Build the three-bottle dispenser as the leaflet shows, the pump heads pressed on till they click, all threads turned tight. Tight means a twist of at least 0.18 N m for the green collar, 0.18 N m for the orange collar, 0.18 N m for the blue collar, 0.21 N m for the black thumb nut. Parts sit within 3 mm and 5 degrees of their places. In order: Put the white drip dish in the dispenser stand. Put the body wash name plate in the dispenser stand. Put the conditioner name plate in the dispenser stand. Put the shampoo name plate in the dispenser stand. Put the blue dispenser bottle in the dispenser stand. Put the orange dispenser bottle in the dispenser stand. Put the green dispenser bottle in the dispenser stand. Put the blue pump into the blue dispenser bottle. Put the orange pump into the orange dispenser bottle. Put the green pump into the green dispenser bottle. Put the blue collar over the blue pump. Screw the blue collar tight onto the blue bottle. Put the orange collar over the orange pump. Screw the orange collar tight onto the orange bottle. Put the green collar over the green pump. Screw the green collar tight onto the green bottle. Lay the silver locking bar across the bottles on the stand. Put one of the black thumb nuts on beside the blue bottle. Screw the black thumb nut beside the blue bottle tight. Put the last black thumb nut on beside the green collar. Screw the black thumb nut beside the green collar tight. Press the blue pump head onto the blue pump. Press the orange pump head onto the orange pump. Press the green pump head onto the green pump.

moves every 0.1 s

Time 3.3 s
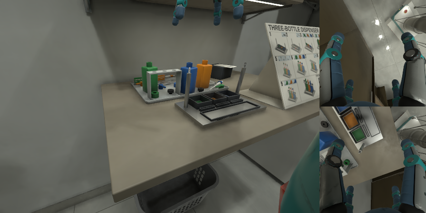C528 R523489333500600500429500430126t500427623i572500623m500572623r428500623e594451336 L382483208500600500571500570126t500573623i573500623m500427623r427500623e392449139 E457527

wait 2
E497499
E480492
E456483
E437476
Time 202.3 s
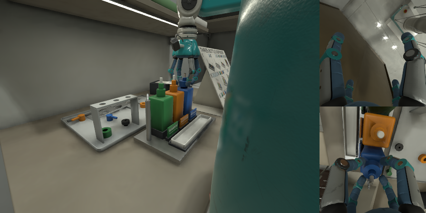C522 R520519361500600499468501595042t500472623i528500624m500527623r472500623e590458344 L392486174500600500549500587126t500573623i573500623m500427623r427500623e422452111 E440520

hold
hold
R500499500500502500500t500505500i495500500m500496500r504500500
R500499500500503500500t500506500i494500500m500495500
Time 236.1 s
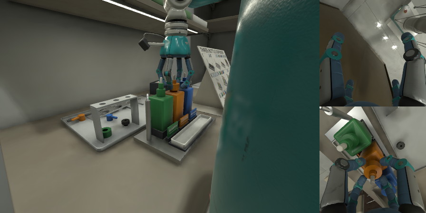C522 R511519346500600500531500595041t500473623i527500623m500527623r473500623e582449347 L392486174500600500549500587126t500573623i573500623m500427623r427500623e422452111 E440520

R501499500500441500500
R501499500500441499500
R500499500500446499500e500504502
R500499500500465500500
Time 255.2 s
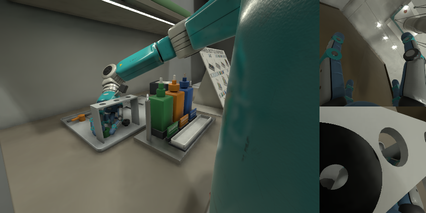C522 R460551332507564424400506495030t500483626i523500623m500526626r517500579e521487357 L392486174500600500549500587126t500573623i573500623m500427623r427500623e422452111 E440520

R500500499t500512496m500494499
Rt500512495m500493499
hold
hold
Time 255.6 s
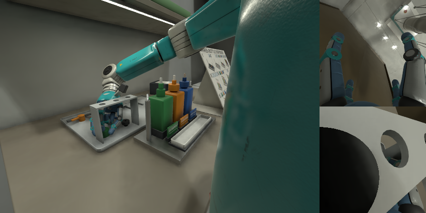C522 R460551332507564423400506495029t500485626i523500623m500528627r517500579e521487358 L392486174500600500549500587126t500573623i573500623m500427623r427500623e422452111 E440520

Rm500491498
R499499500
R499495504500501499500
R499490512500503499500t500510496
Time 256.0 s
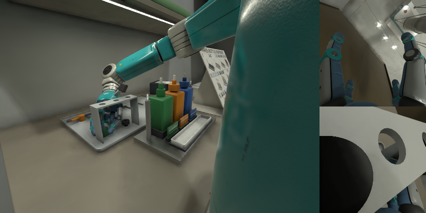C522 R460551333507564423400506496029t500487625i523500623m500530628r517500579e521487357 L392486174500600500549500587126t500573623i573500623m500427623r427500623e422452111 E440520

R500486524499505499500t500508497
R504486535499506498500
R511488543499508499500
R520493546500510500500
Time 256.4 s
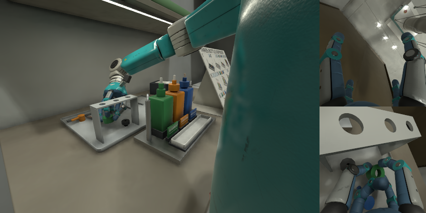C522 R461546347501563422400508505029t500488625i523500623m500530628r517500579e521486358 L392486174500600500549500587126t500573623i573500623m500427623r427500623e422452111 E440520

R530499545501512501500
R535504539501512501500
R534507532501511501500
R529508525501509501500
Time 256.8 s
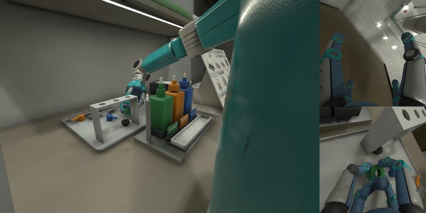C522 R473547365487564424403507522029t500488625i523500623m500530628r517500579e530486360 L392486174500600500549500587126t500573623i573500623m500427623r427500623e422452111 E440520

R521506518501507501500
R514503511501505501500
R507501505
hold
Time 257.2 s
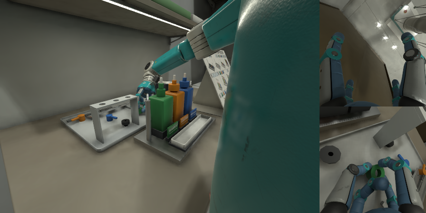C522 R479550371480564426405506530029t500488625i523500623m500530628r517500579e535487361 L392486174500600500549500587126t500573623i573500623m500427623r427500623e422452111 E440520

hold
hold
hold
R502500499501500503500
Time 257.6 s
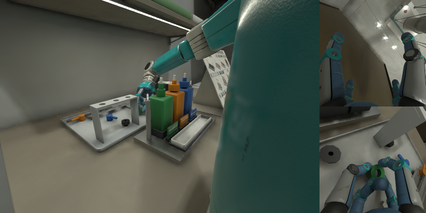C522 R479550371480564426405505530029t500488625i523500623m500530628r517500579e535487361 L392486174500600500549500587126t500573623i573500623m500427623r427500623e422452111 E440520

R502501498502500505500
R503501499502500505500
R503501499501499504500
R502501499
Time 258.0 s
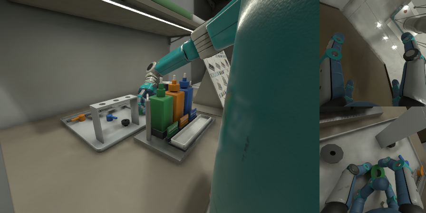C522 R480551370476564427404498529029t500488625i523500623m500530628r517500579e539487361 L392486174500600500549500587126t500573623i573500623m500427623r427500623e422452111 E440520

R501501499500500501500
R501501500
R501501500
hold
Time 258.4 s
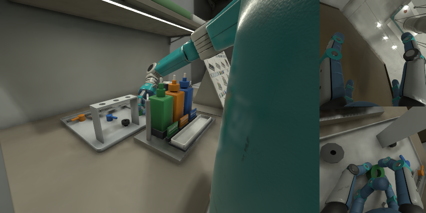C522 R480552370476564427404498529029t500488625i523500623m500530628r517500579e539487361 L392486174500600500549500587126t500573623i573500623m500427623r427500623e422452111 E440520

hold
hold
Rt500495499m500505499
Rm500504499
Rt500495499m500504499
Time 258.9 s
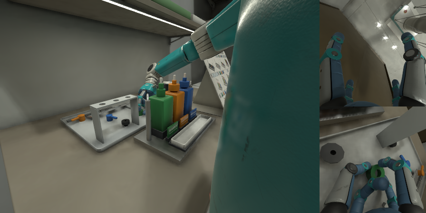C522 R480552370476564427404498529034t500485624i523500623m500533627r517500579e539487361 L392486174500600500549500587126t500573623i573500623m500427623r427500623e422452111 E440520

Rt500494499m500504499
Rt500497500m500504499
Rt500500499m500504499
Rt500502500m500504499
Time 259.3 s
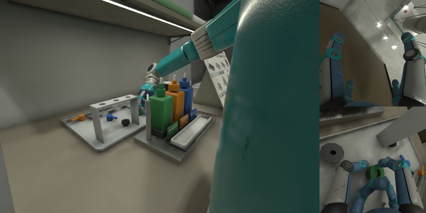C522 R480552370476564427404498529043t500481624i523500623m500537626r517500579e539487361 L392486174500600500549500587126t500573623i573500623m500427623r427500623e422452111 E440520

Rt500503500m500502499
Rt500502500m500501499
Rm500500499
Rm500499499
Rm500499499
R501498500m500499499
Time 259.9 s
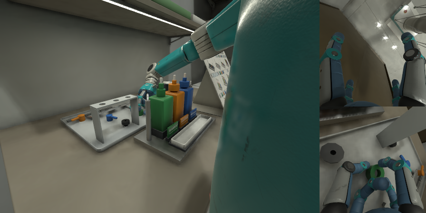C522 R480552370476564427404498529041t500483623i523500623m500537624r517500579e539487361 L392486174500600500549500587126t500573623i573500623m500427623r427500623e422452111 E440520

R502491504m500499499
R504484508
R504479510
R504478510
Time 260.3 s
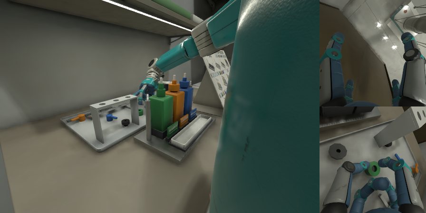C522 R481545374476564427404498529040t500483623i523500623m500537623r517500579e539485361 L392486174500600500549500587126t500573623i573500623m500427623r427500623e422452111 E440520

R503486506
hold
hold
R500498499502494502500t500491500i502500500m500489500r490500521
